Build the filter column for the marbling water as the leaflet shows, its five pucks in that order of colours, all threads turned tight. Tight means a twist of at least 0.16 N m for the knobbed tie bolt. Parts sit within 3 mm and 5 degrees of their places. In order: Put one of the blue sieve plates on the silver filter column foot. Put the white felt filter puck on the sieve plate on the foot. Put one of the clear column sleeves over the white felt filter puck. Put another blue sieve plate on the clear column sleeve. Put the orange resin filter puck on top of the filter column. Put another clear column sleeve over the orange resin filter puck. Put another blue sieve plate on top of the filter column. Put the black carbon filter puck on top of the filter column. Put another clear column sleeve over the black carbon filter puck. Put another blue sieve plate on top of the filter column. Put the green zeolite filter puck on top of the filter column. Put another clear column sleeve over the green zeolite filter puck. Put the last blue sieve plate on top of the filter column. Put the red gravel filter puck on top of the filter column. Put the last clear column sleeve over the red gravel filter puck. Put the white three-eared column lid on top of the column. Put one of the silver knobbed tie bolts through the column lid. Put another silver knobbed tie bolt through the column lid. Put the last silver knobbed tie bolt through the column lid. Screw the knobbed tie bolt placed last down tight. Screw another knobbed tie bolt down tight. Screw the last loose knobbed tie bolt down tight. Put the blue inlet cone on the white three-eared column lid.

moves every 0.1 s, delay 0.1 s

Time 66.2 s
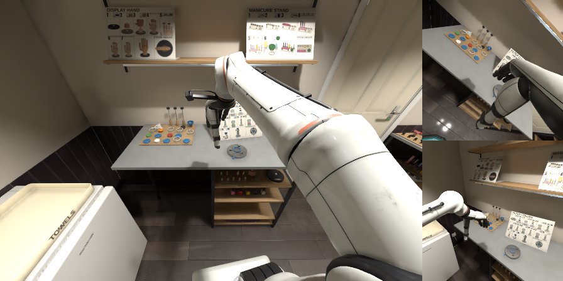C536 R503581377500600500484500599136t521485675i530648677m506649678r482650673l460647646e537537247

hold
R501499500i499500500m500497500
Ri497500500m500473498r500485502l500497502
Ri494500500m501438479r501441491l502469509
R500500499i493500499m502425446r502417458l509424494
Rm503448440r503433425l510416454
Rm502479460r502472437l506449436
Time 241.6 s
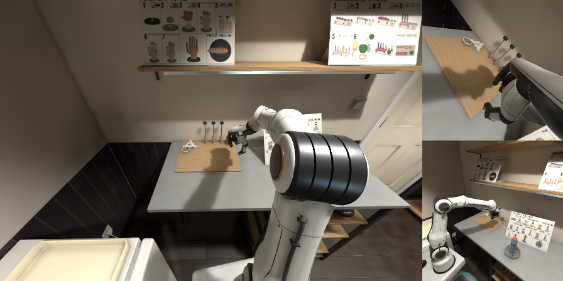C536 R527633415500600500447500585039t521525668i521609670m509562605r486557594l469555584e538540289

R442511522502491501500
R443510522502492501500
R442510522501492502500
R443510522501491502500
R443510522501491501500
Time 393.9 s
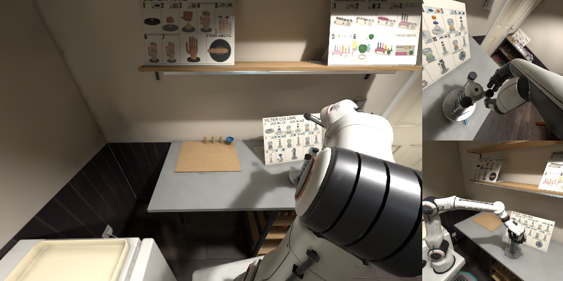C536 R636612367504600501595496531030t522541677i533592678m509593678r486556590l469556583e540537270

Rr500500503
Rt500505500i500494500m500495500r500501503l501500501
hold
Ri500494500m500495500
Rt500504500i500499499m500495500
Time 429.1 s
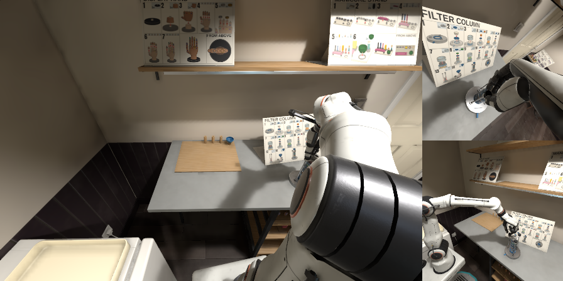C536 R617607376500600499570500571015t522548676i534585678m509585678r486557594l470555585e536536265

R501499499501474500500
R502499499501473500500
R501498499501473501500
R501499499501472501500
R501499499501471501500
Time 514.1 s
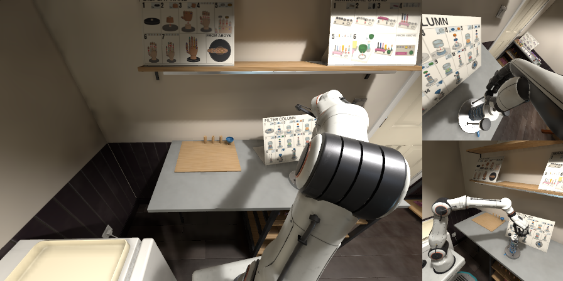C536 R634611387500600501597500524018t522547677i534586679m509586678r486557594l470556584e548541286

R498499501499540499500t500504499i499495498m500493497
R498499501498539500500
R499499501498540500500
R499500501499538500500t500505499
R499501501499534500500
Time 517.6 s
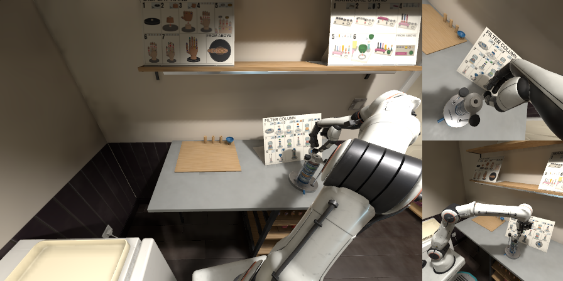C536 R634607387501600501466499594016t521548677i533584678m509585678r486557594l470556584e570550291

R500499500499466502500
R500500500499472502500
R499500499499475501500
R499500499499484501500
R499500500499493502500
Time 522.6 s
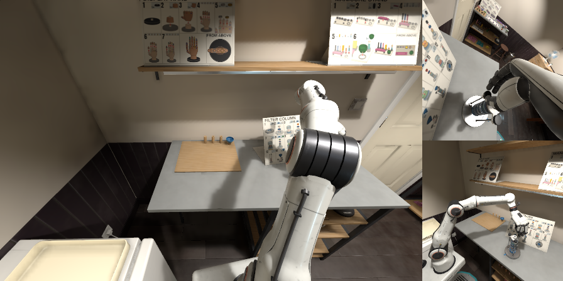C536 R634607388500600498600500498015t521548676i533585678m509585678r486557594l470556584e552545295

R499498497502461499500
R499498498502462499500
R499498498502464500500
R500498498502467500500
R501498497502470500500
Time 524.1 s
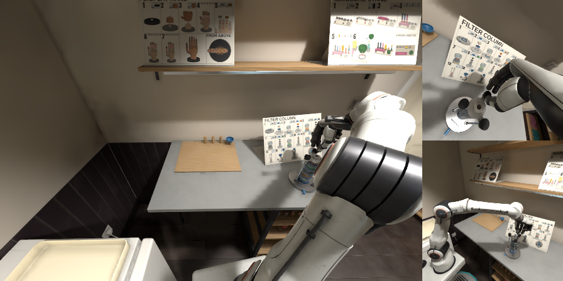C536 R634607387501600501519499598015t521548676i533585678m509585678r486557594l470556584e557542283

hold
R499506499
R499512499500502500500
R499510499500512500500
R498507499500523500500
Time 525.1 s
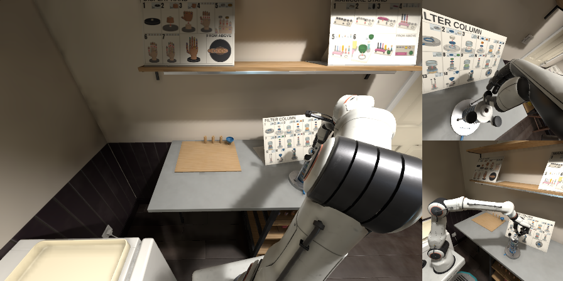C536 R634609388501600502574498567014t521548676i533585678m509583676r486557594l470556584e548539279

R498506500499527500500
R498507500498531501500m500506504
R498507500498535501500
R499507500499538501500
R499507500499539501500m501506504
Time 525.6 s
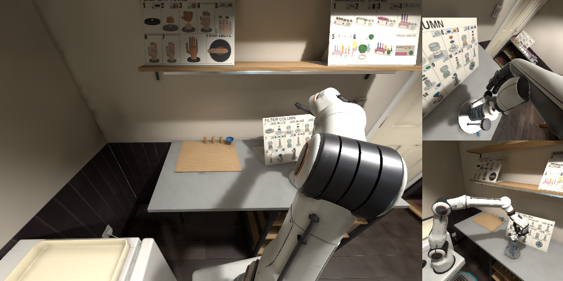C536 R634609388502600502599498511015t521548676i533585678m509583677r486557594l470556584e549541286

R499507501498539501500
R500507501498538501500m500507504
R500507501498538501500
R500507500498538502500m500507503
R500505500499534501500m500500499
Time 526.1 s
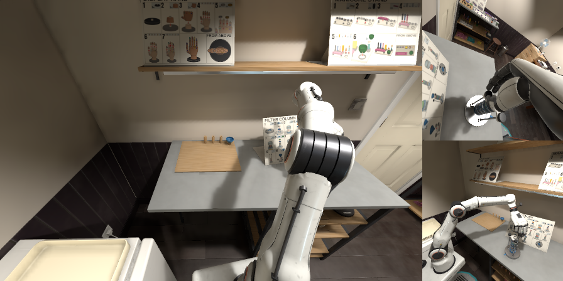C536 R634610388502600500586499449018t521548676i534585678m509590681r486557594l470556584e556552307

R500501499499528501500m500496497
R500501499499525501500m500496498
R500501499499518501500m500497499
R499502500499509501500
Rt501501500
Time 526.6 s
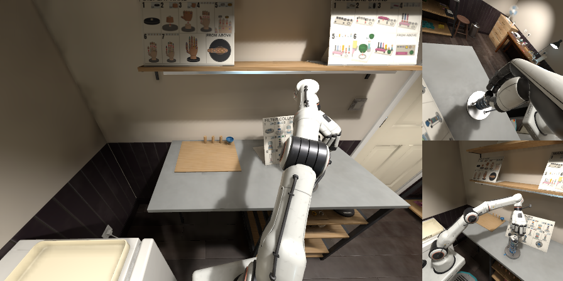C536 R634610388502600500560499420017t521547677i534585678m509587679r486557594l470556584e564566321

R498501499i500500499m500498499
hold
hold
R499493499t500499500i500502500m500500499
R499487499500499500500t500493500i500508500m500506499
R498489498499491500500
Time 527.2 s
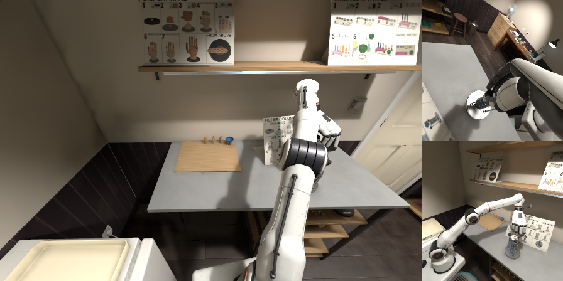C536 R634609388501600499560499420019t522547677i534587677m509586677r486557594l470556584e564568322

R498495498498483499500i500504501
R498498499499478498500
R498499499500474498500i500499500m500500501
R498498499501471499500
R498498498502468499500
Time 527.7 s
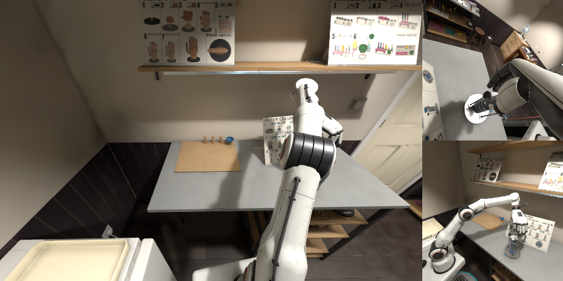C536 R634607388503600497588496453031t521540677i534592678m509592678r486557594l470556584e556553308

R498498498502466499500
R498498497502465500500
R498498497501464500500
R498500497502472499500
R499505498502486499500
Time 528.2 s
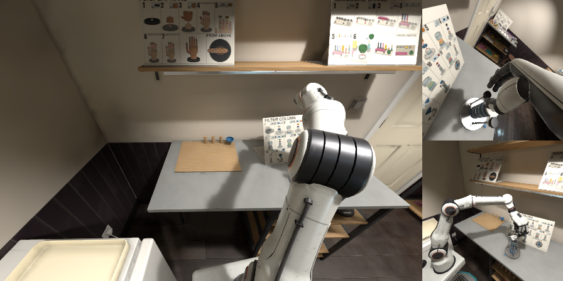C536 R634608388503600498600497509031t521540677i534592678m509592678r486557594l470556584e549541289

R499509499
R500509500
R500506499
R500503499
R499501499
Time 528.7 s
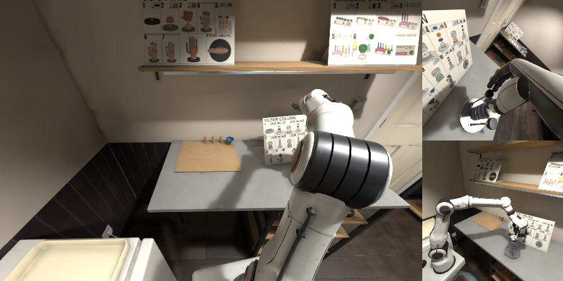C536 R634612388504600500599496515031t521540677i534592678m509592678r486557594l470556584e548541287

hold
hold
R500499499
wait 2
Rt500503500i500498500m500496500
Rt500505500i500496500m500494500
Rt500505500i500496500m500494500
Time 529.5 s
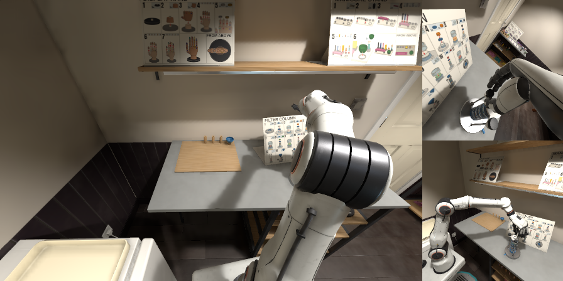C536 R634612388504600500599496515026t522543677i534590678m509589678r486557594l470556584e548541287

Rt500505500i500495500m500499499
Rt500505500i500495500m500500499
Rt500505500i499500500
Rt500502499i499498499m500497499r500500499
Rt500507497i499495498m499494498r500501497l500500498
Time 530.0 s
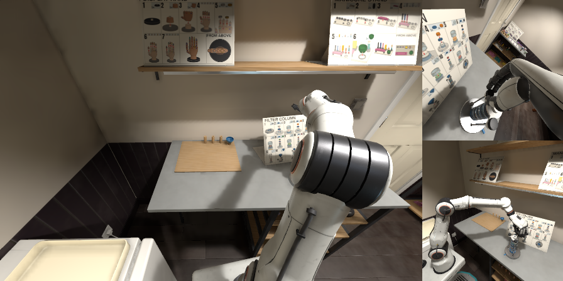C536 R634612388504600500599496515019t522548677i533588678m509588678r486557594l470556584e548541287

Rt501512496i499492498m499492497r500500496l501500496
Rt501511497r500500496l501501496
Rt501508498i499495499m500495499r500500496l501501496
R499499499500502500500r500500496l501501497
R499499499500504500500m500495498r500501496l501501497
R499499499500508500500r500501496l500501497
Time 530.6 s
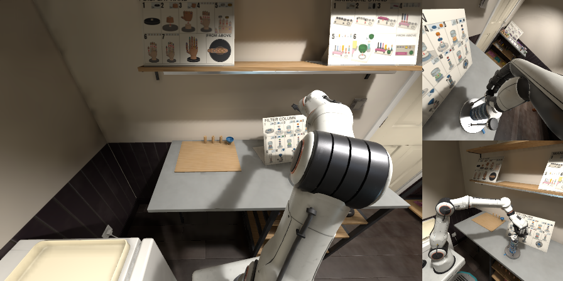C536 R634612388504600500599496514017t521548676i534587678m509587678r486557587l470557578e548541288

R499499499500513500500
R499499499500515500500r500501496l500501497
R499499500500515500500
R499499499500515500500r500501497l500501497
R499499499500514500500r499502498
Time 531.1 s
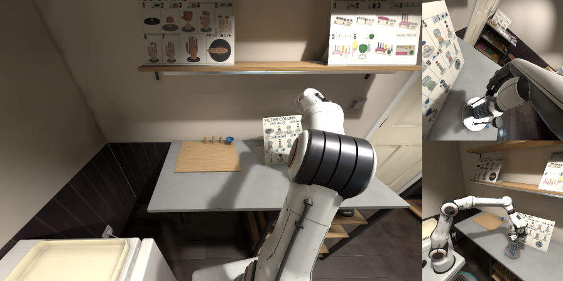C536 R634612388504600500599496489017t520548676i534586678m509587678r486558582l469559574e550544295

R500499499499510500500t504509498
R500499499499505500500i499495498r499502499
hold
R499499499500501501500t505511497i499494498m500494498
Rt506513496m500493497
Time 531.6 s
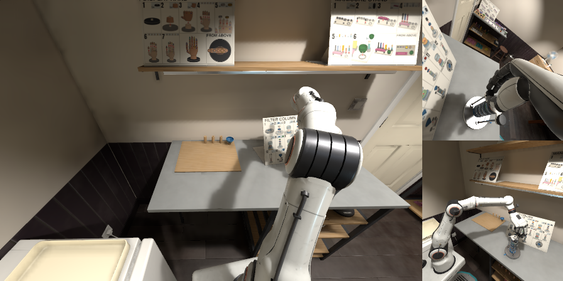C536 R634612388504600499597496477017t519548676i534586678m509587678r485560580l469559572e552546298

Rt506513496i498493498
R499499499500501499500
R500499499500506499500
R500499499500511500500
R500499499500510500500
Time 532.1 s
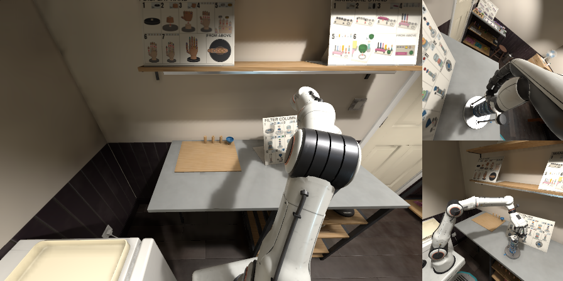C536 R634612388504600499596496471017t519548676i534586678m509587678r485560580l469559572e553548301

R500499499500506500500
Rt508513497
hold
hold
hold
hold
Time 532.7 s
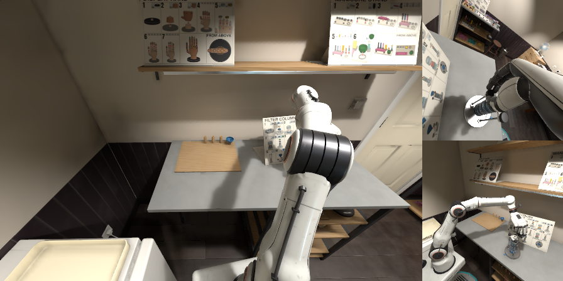C536 R634612388504600499593496465017t521548676i534585678m509587678r485560580l469559572e554549302

hold
hold
R500498498500507500500
R500499499500512500500
R500499499500510500500
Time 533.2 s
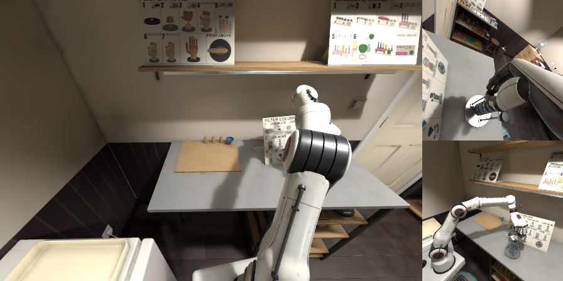C536 R634612388504600498589496455016t523548676i534585678m509587678r485560580l469559572e555551305

R499498498500505500500t502514496
hold
R499499498500501500500
hold
hold
R499499498500507500500
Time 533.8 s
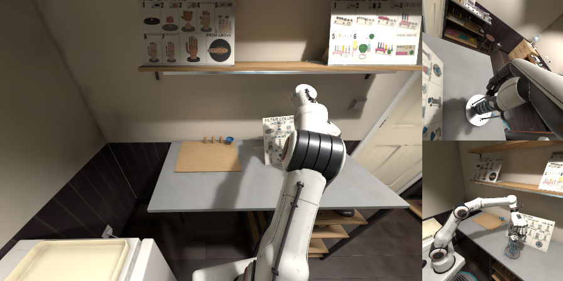C536 R634612388504600498587496451016t523548676i534585678m509587678r485560580l469559572e555552307

R499499498500512500500
R500499498500510500500
R500499498500505500500
hold
hold
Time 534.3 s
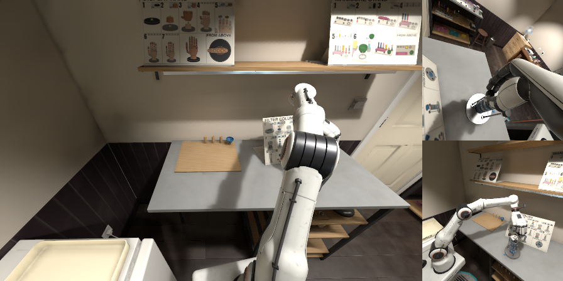C536 R634612388503600498581496441017t521548677i534585678m509587678r485560580l469559572e558555311

Rt503511497i499496498m499495498
R499499498500498500500t501504499i500499499m500498499
R499499498500496500500t500499500i500501500m500501500
R499499498500494500500t500499500i500501500
R500499498500486500500t500498500i500502500m500502500
R499499498500478500500t500498500i500502500m500503500
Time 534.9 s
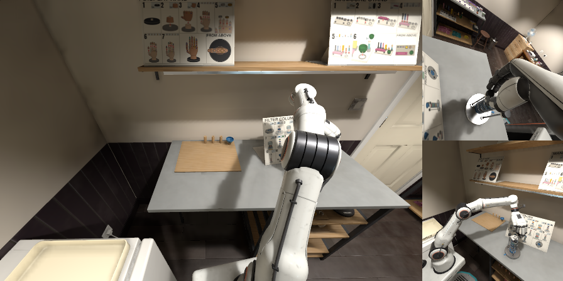C536 R634612388503600498585496448020t521546677i534587677m509588678r485560580l469559572e556552307

R498498497500475500500t500494500i500505500m500505500r500499502l500499502
R498498498501476500500m500503500r501496504
R499498498501483499500m500501500r500498508l501497507
R499498498501492499500t500499500i500501501r500499506l501499504
Rr500500504l501498507
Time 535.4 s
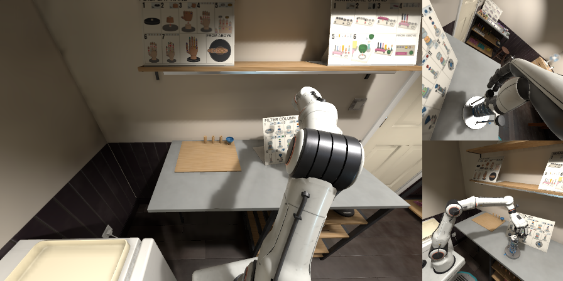C536 R634612388504600499599496483031t521540677i534592677m509593678r486557586l469557577e551545296

Rt500501500r500500503l501499506
Rr500500503
Rr500500503
Rr500500503
Rr500500503
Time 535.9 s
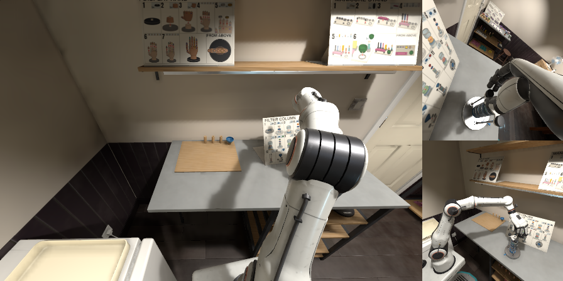C536 R634612388504600499599496484030t521541677i534592678m509592678r486557592l470556584e551545296

Rt500505500i500494500m500496500l500500501
hold
Rt500505500i500493500m500495500
Rt500505500i500493499m500495500
Rt500501500i500499499m500495500
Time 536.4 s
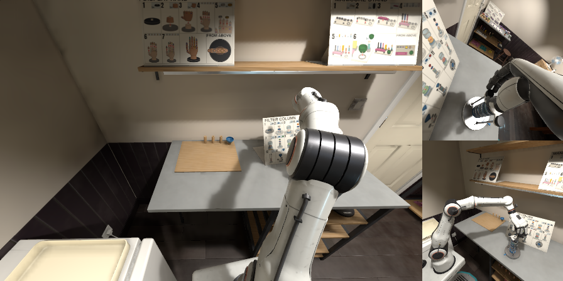C536 R634612388504600499599496484019t521546677i535585679m509587678r486557594l469556585e551545296

Rt500505498i499495498m500499499l501500499
Rt501515495i498491497m499495497r500500497l501500497
Rt502520494i498488497m499492496r500500496l501501496
Rr500500496l501501496
Rr500500496l501501496
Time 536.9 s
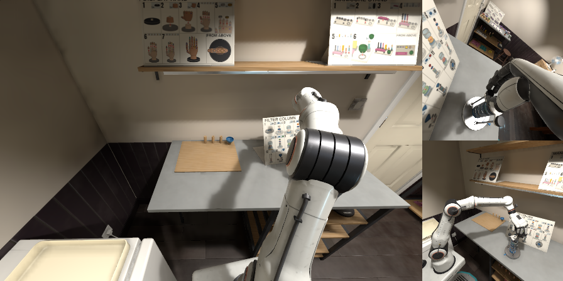C536 R634612388504600499599496484016t521548676i535585678m508586677r486557590l470556581e551545296

R499499499500501500500r500500496l501501497
R499499500500502500500r500501496l500501497
R500499500500506500500r500501496l500500497
R500499500500511500500r499501496l500501497
R500499500500514500500t503521493i497488496m500492497r499501496l500501497
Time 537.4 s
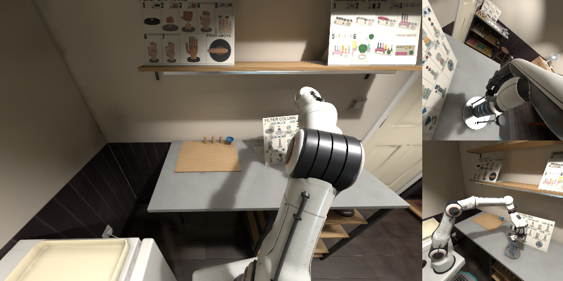C536 R634612388504600499597496475016t520548676i535584678m508586677r486558584l470558576e552546299

R500499500500515500500t505523492i497487495m500490496r499501497l500501497
R500499499500516500500t506526491i497486495m500489495r500502497l500501498
R500499499500515500500t508526491
R500499499500513500500r500502499
R500499499499507501500t510526491m499488495
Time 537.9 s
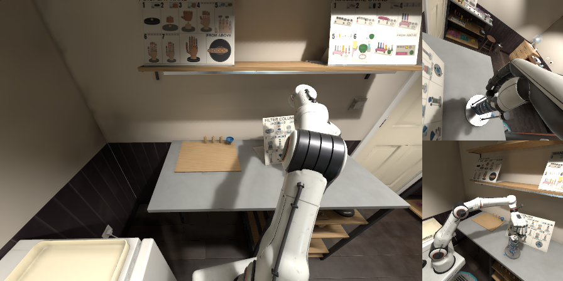C536 R634612388504600499587496450015t516549676i535582678m509586677r486560580l469559573e556552307

R500498498499503501500
Rt512526491
hold
hold
R499498498500508500500
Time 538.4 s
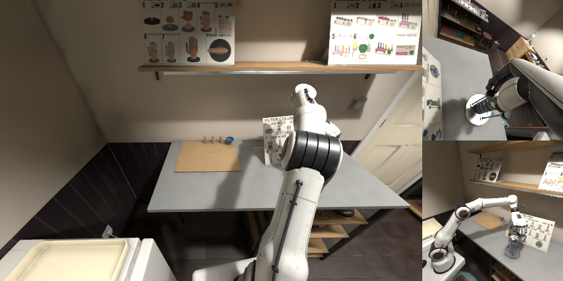C536 R634612388503600498586496448014t516549676i535582678m508586677r486561580l469559573e556553309

R500498498500513500500t513526491i496487495
R500499499500511500500
R499499498500506500500
hold
hold
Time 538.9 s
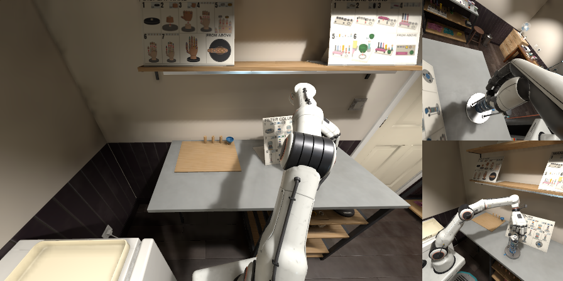C536 R634612388503600497577496437014t520549676i535582678m508586677r486561580l469559573e559558313

R499499498500507500500
R500499498500512500500
R499499498500511500500
R499499498500506500500t510525491m500487494
hold
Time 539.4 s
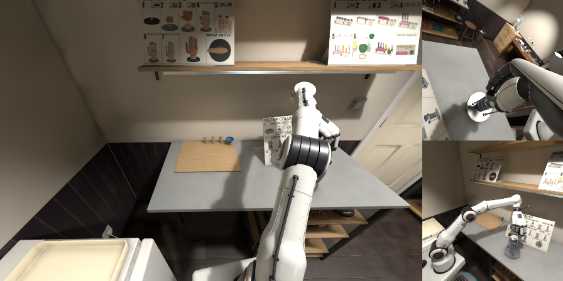C536 R634612388503600497569496427014t520549676i535582678m508587678r486561580l469559573e561562318

hold
R498498498t508519494i497490497m500490496
R498497498t503506498i499497499m500496499
Rt500499500i500501500m500501500
R499496497500501500500t500499500
Rt500498500i500501500m500501500
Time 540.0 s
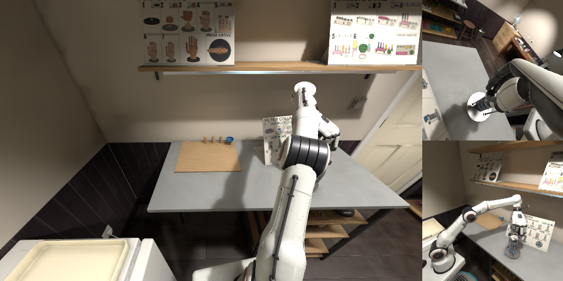C536 R634612388503600497568496427018t520547676i535584678m508588678r486561580l469559573e561563318

R499496498t500498500i500501500m500502500
R499494499t500495500i499507499m500506500r500499502l500499502
R499490499t501489500i500514499m500511500r500498506l500500504
R499485499t501485500i499517500m500515500r500498505l501497507
R497482499t501483500i499517500m501517500r500498509l501499504
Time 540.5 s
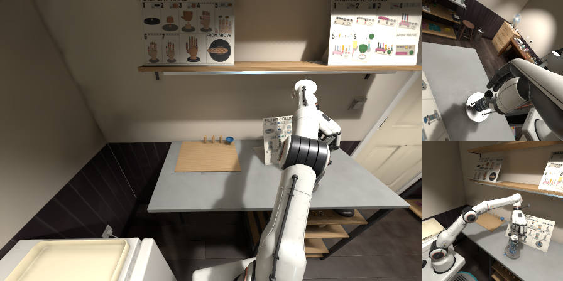C536 R634608388503600497568496427037t521538676i535596677m508598678r486559584l469559576e562564319

R485488503501496499500t500486500i499512500m501512500l501497505
R471495508502492498500m500505500r500499506l501498504
R455500513503488498500m500501500l501498504
R446505517503486498500r500500502l501500503
R442508520503486498500
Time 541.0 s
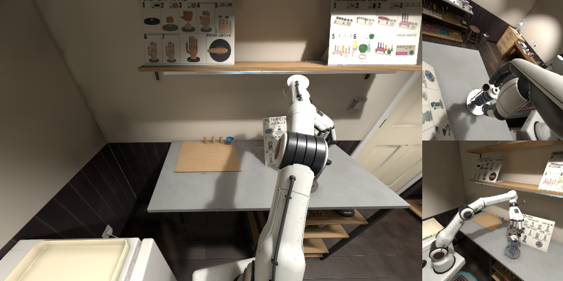C536 R617606394506600501579496439069t521521676i534611678m509612678r486557593l470555584e551554313

R442510522503486499500
R442511523503485499500
R444512524503485499500
R446513526503485500500
R448515528503485501500
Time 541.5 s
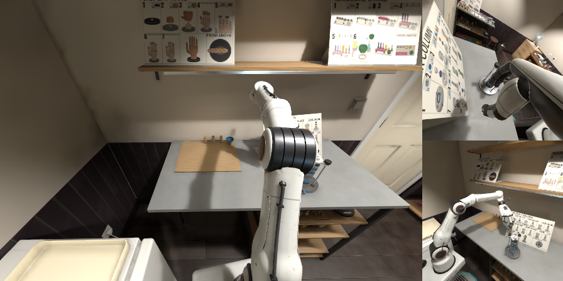C536 R589612407508599507592495460069t521521676i534611678m509612678r486557594l470555585e539550309

R450516531504485501500
R452516534504485500500
R455516538503484501500
R458517541503483501500
R462518543504483501500
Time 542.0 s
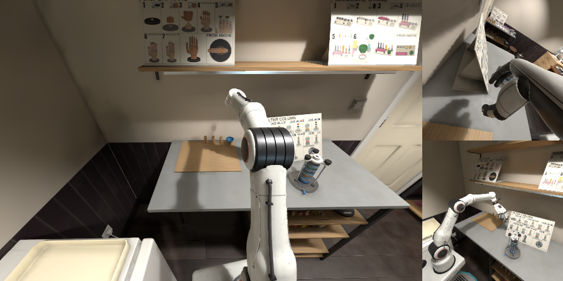C536 R563621426505599512599496488069t521521676i534611678m509612678r486557594l470555585e531554315

R464517546504482501500
R467518548503482501500
R469519549504482501500
R472520546504483502500
R475520542504484502500
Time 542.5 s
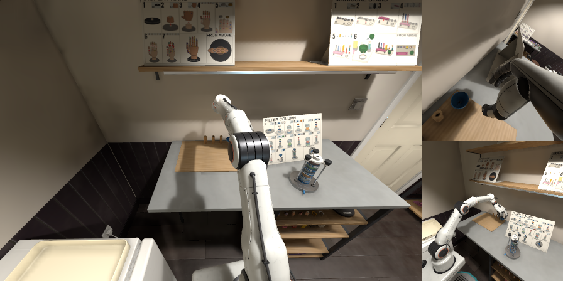C536 R542633454499599517597497523069t521521676i534611678m509612678r486557594l470555585e525567328

R482519531503487501500
R490515518503490501500
R497508508
R501503503502498501500
R502500501
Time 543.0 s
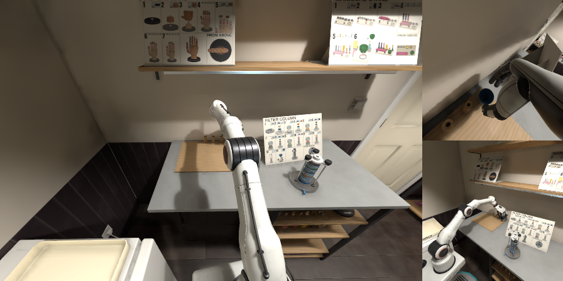C536 R536640464495598519593498537069t521521676i534611678m509612678r486557594l470555585e525572332

hold
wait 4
R501499499
hold
R501499500
hold
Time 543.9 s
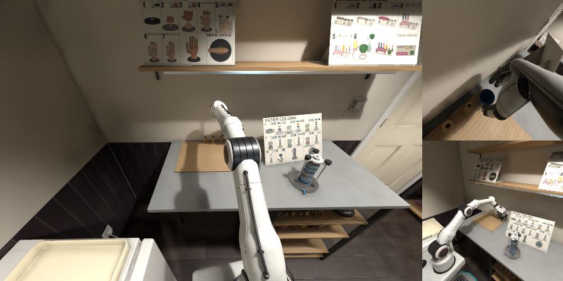C536 R537640464495598519593498538069t521521676i534611678m509612678r486557594l470555585e525572332

R501499499
R500500498
R499507499
R498515499
R499518499
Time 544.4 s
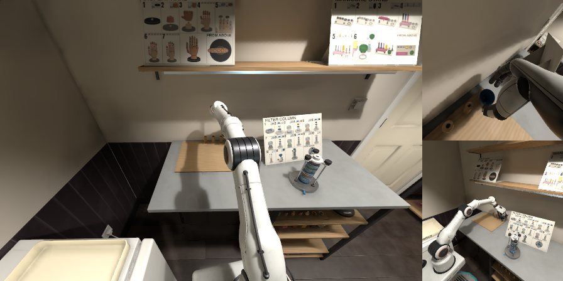C536 R536642465495598519593498538069t521521676i534611678m509612678r486557594l470555585e525573333

R500514498
R501507499
R501502499
hold
hold
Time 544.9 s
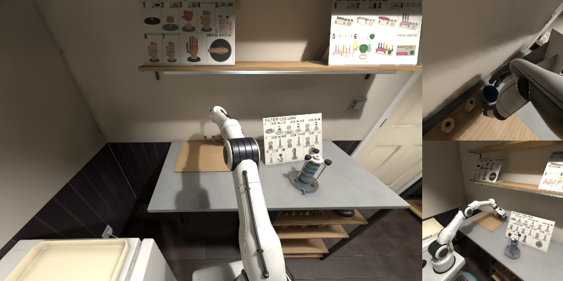C536 R536648464495598519593498538069t521521676i534611678m509612678r486557594l470555585e525573333

R500499499
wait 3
Rt500505500i500495500m500495500
hold
Rt500505500m500495500
Rt500504500i500496500m500495500
Ri500496500m500495500
